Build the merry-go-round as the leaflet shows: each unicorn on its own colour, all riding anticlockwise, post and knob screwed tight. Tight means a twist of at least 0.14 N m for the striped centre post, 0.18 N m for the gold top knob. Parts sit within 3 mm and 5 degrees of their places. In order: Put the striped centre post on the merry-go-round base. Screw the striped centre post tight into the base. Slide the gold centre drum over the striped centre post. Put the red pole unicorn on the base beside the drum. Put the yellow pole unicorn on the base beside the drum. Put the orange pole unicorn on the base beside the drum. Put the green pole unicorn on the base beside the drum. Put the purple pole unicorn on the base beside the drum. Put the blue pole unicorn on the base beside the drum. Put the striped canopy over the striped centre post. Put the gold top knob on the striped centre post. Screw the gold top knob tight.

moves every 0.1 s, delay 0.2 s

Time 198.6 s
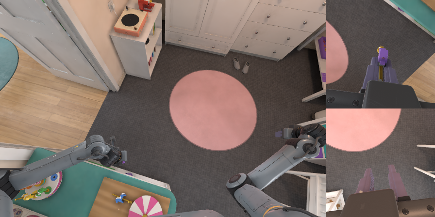C569 R660684287521597516597482481030e577649227 L437709259502600502404502473012e372610229 E494569

L461501513501456497500
L461502513500457496500
L462502512500457496500
L462501513499456496500
L462501513499456495500
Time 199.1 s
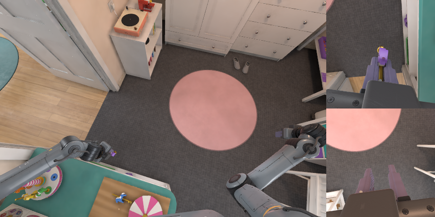C569 R660684287521597516597482481030e577649227 L416710266506600506456508411012e365601218 E494569

L462501513499456495500
L461502512498456495500
L462502512498457495500
L461501510498457495500e497493497
L460501504497456495500e496491496
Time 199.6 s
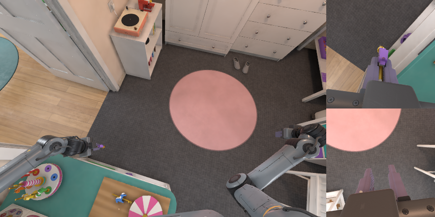C569 R660684287521597516597482481030e577649227 L394711273509599509538505408012e362597213 E494569

L458500498496456496500
L456500487495457497500
L454500480494457498500
L453499476494456498500
L453499476495456499500
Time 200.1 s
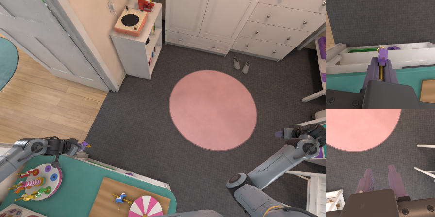C569 R660684287521597516597482481030e577649227 L371711269508599508594495466012e359591209 E494569

L453499476495457499500
L453499476495457500500
L453499476495456500500
L453500475496456501500
L453499475497456501500
